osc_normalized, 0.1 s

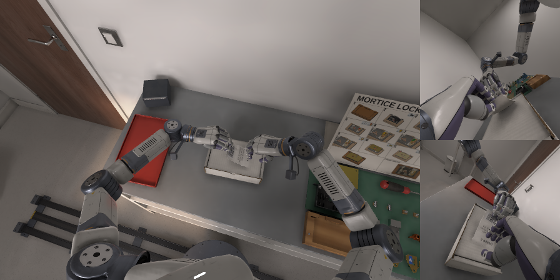R 504 -79 128, 0 14 -99, 19 97 14, 27, tips 15 25 124, 21 68 125, 4 68 125, -13 68 121, -27 70 109. L 518 30 132, -2 -82 -58, 5 58 -81, 0, tips 15 -41 124, 20 -52 125, 3 -52 125, -12 -47 121, -28 -49 109. Base. Camera 162 -5 946, 42 12 -90, 20 -98 -4

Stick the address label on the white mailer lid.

[0.009, 0.071, -0.052, -0.086, -0.004, 0.099, 0.54, 0.007, 0.033, -0.007, 0.000, -0.021, -0.005, 0.000, -0.010, 0.004, 0.000, 0.000, 0.000, 0.000, 0.000, 0.000, 0.004, 0.016, -0.039, 0.018, 0.003, 0.001, 1.00, 0.000, 0.000, 0.000, 0.000, 0.000, 0.000, 0.000, 0.000, 0.000, 0.000, 0.000, 0.000, 0.000, 0.000, 0.000, 0.000, 0.000, 0.000]
